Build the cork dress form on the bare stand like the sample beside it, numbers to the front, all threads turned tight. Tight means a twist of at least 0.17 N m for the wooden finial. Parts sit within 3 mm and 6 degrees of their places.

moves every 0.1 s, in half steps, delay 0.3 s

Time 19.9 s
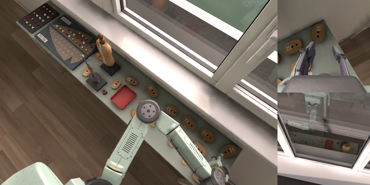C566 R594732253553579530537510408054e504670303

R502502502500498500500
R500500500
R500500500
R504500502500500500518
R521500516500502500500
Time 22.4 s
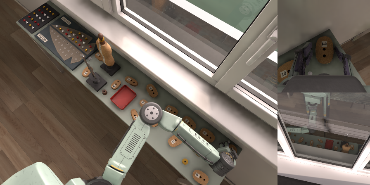C566 R613744271553580529534511407072e506680303

hold
hold
hold
hold
hold
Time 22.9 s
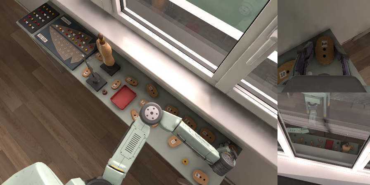C566 R613744271554580529534511407057e506680303

R500496498500500500495
R495472490
R490446479
R486438475e498462496
R490448475e500462494
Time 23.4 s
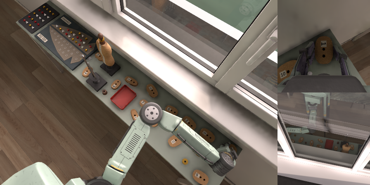C566 R613743270553580528534511407057e506680303

R495468484e502476494
Re502496498
hold
hold
R500500500
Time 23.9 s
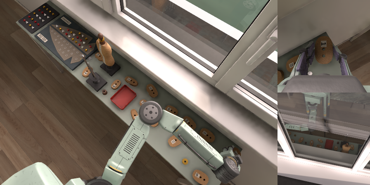C566 R610731265553580528534511406056e506672302

hold
R485494509500496500500
R460484527500488500500
R432472547500478500500e448476522
R411466559502470500500e432466525
R398462566502468500500e422466524
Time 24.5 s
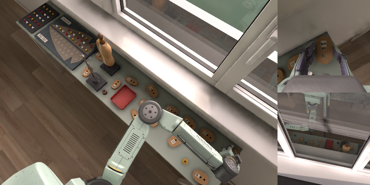C566 R608730266553580530536511407056e505672302

R394460570500466500500e414468521
R396460570500464502500e414468517
R394460570500464502500e413470511
R392458570502464502500e411472507
R392460570502464502500e407474503
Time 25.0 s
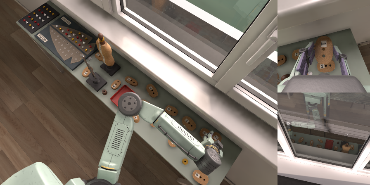C566 R583720283544579543560511421056e486665309

R396460568500466502500e408476497
R394458570500464502500e406478492
R394458570502464502500e409482489
R392458570502464502500e407484483
R392458570502464500500e408486477
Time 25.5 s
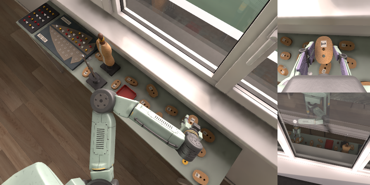C566 R555709301527579555582511443056e461658310

R392458570500464500500e412488473
R394460568500466502500e420490472
R394460568500466502500e426490468
R394460570502464502500e430492466
R394460568502464502500e439492465
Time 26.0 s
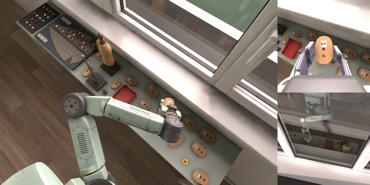C566 R526698320508579561595511472056e436654305

R394458568502466502500e445492463
R396458568502466500500e449490464
R396458566502466500500e460490469
R394458566500464502500e466488471
R396460566500466502500e476488474
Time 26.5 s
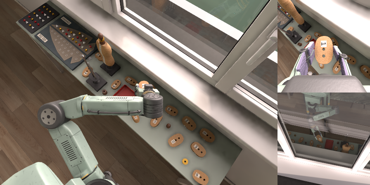C566 R495686340486578560599512507056e415652294

R394458568502466502500e481498482
R396460566502466502500
R394460568502466502500
R394458568502466502500
R396458568502466500500e507500507
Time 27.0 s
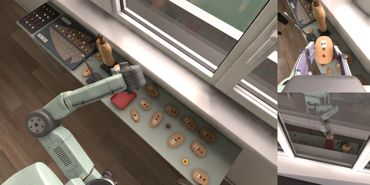C566 R469676356469578554593513535056e408651289

R396458568502466502500e517502515
R400460566502466502500e524502520
R411464557502470502500e528498520
R432472545502478502500e525494514
R460482527504488504500
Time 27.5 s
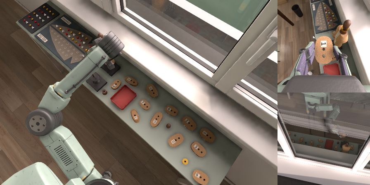C566 R438664376452579539575513565056e411650291

R485492513
hold
R504502502500500500500
hold
hold
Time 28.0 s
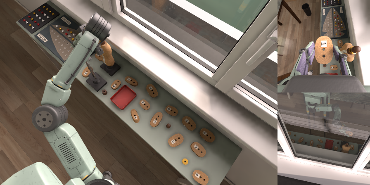C566 R428659383447577534567514573056e415649293

hold
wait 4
R493514481
R489530467
R488536469500502498500
R493534481
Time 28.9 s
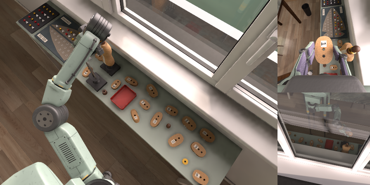C566 R428660383447577534567514573056e415649293

R497530492498500500500
R498522498e494504498
R500510500
hold
hold
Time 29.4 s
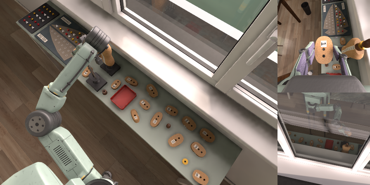C566 R426669377447578535567514573056e406655289

hold
R502512500
R502522500
R502518498
hold
hold
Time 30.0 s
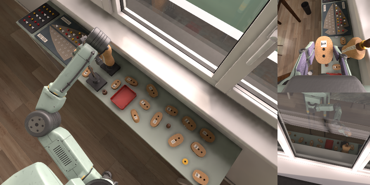C566 R426671377447578535568513573056e405656289

hold
R500524500500500496500e491494489
R498552500501500492500e481502484
R498570500e479522490
R500576500e482536499
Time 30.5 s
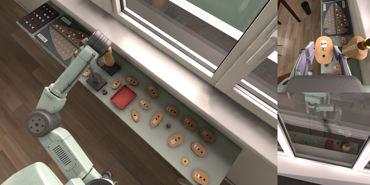C566 R426673377447578535568513573056e405656289

R500578500e484528497
R500578500e487512493
R500576500e488514495
R500578498e488528499
R500578500e488538501
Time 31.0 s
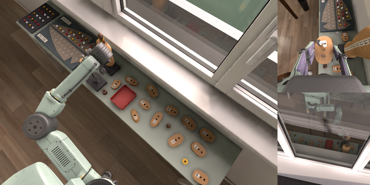C566 R426694377450579535568511573056e400662287

R500578500e490536501
R500576500e492534501
R500572500
R500558500
R500538500
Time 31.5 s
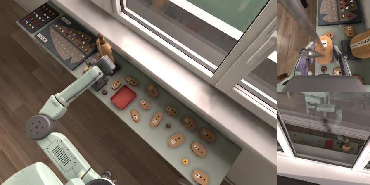C566 R426713377450579535568511573056e397668287

R500518500
hold
hold
hold
R500498500500500500511
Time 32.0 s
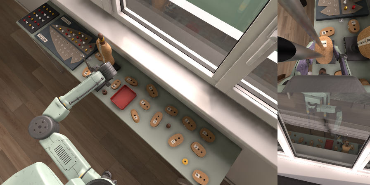C566 R426724377450579535568511573056e396675287

hold
R500500500
hold
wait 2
R512492495
R535480485
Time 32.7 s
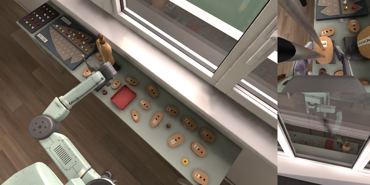C566 R426724377450579535568511573068e396675287

R560472475500502500535e515480511
R579470466500508500500e521470514
R589478461498516498500e521454508
R600490454498526498500e518462505
R602502450498534498500e510484505
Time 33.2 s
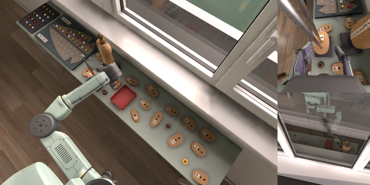C566 R435720373451579536569511572071e398673289

R609510447498540496500e507498507
R609514447498542496500e511504511
R607516446498542498500e513508515
R607516446496544498500e520510520
R611514445496544496500e522508522
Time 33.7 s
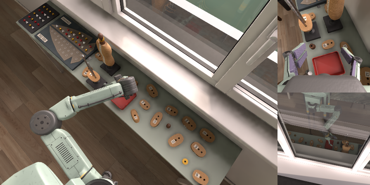C566 R462719360464580548587509549103e402666291

R611514445496544496500e532510527
R609514445496544498500e536510529
R609516445496544498500e540508529
R609514445496544498500e546510532
R607514444496544498500e549524534
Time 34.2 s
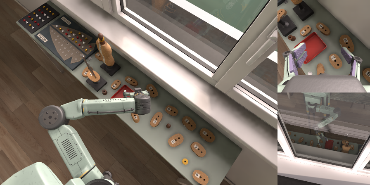C566 R495723343490582556599508506103e411669298

R607514444496544498500e553532534
R609514445496544498500e560526533
R609514445498544498500e566516529
R607514444498542498500e566514527
R609514443496544498500e570512524
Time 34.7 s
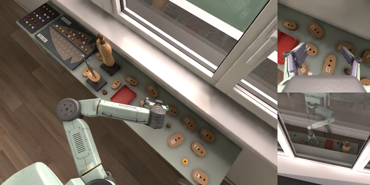C566 R521726329511584554595507469103e422673306

R607512444496544500500
R605512446496542500500
R590510453496536500500e563512513
R569508463498528498500
R542504477498518498500
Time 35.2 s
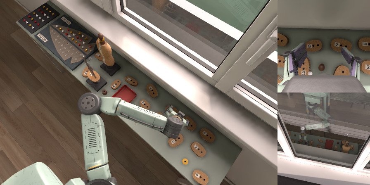C566 R553730313533585541573505432103e446677314

R515502491
hold
R500500500
hold
R502512502
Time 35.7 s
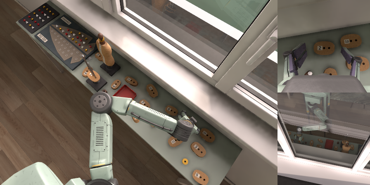C566 R563731307539585535563503422103e453679315

R506532506
R509546509500502500500
R511550511e510520501
R509544509
R507532507
R504518502
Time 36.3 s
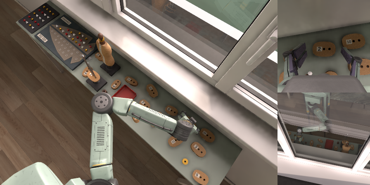C566 R564739308539585534562503422103e455683315

hold
hold
R500500500500500500482
hold
hold
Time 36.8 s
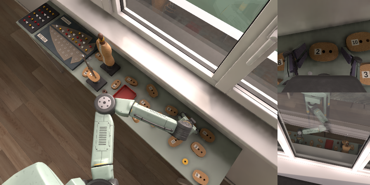C566 R566745309539585534562503422103e455686315

hold
hold
hold
R498496500500500500495
R494472496
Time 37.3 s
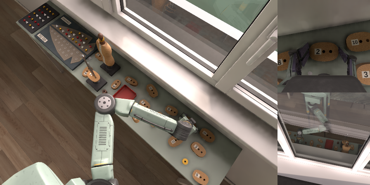C566 R566745309539585534562503421089e455686315

R489448491
R487438489e490462497
R489446491
R493468493
R496490498
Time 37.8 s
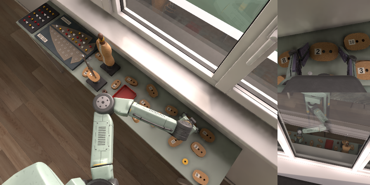C566 R565739308539585534562503422088e454683315

hold
hold
hold
hold
R477486514500498500500
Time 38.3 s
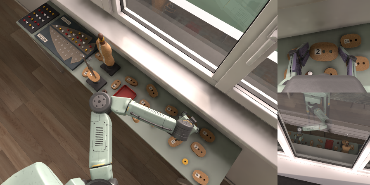C566 R563731307539585534562503421088e453679315

R449468530
R424450544500496502500e413476483
R410442551498496502500e400476474
R405440555498496502500e398484468
R401438556e401486460
R403440556e409490457
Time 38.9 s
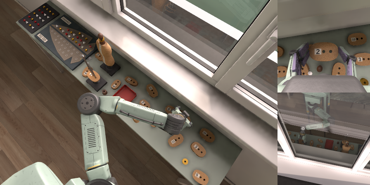C566 R551724314538585535563503423088e442676313

R405440557500498500500e417496455
R405440557e423498454
R403440554e428500452
R403440554500500500500e439502455
R405442555500500498500e449502458
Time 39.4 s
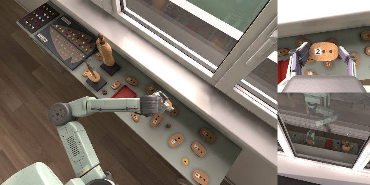C566 R522705331538586535565503424088e411674299

R403442556e455502460
R401440558e467498467
R405440557e476492474
R403440558502498500500e480488476
R403442558500496500500e485486481
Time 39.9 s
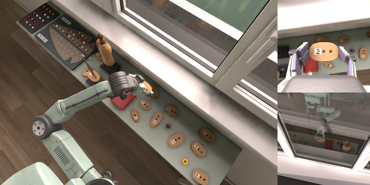C566 R495689346539585535565502424088e397674288

R405444559e493482487
R401444560500496502500e499476492
R399450558500494500500e499478492
R395460558502492500500e500484496
R391468557502492500500e500486496
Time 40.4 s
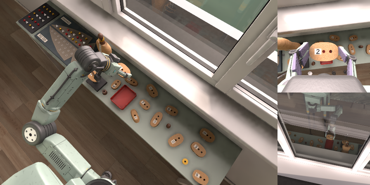C566 R472675360539585535566501425088e394671284

R389480555502492500500e500488496
R392488551502490498500e500490496
R413498539502490498500
R440502525502492500500
R469504514
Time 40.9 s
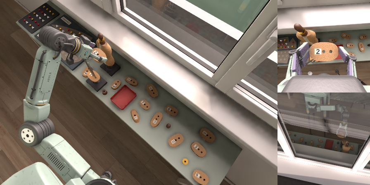C566 R442666375538584538570500429088e394667283

R490502505
hold
hold
hold
hold
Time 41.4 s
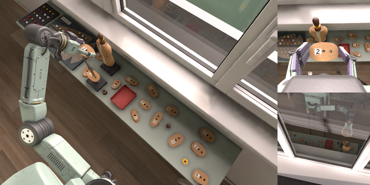C566 R431666380537584540573501432088e394667283

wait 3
R479500492504500502500
R461500487506500506500
R465508487506500504500
R481520492502500504500
R490522497500500502500e489510489
R498516500e493506489
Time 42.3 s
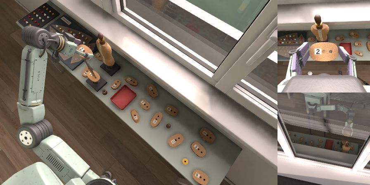C566 R426666378534584543573505432088e391668280

R500508500
hold
hold
hold
R498512502496500496500
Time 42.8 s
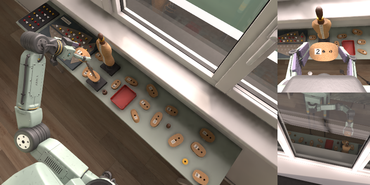C566 R424670378533584543573506432088e390670278

R498522502495500492500
R498518502494500494500
hold
hold
R502528500500500504500
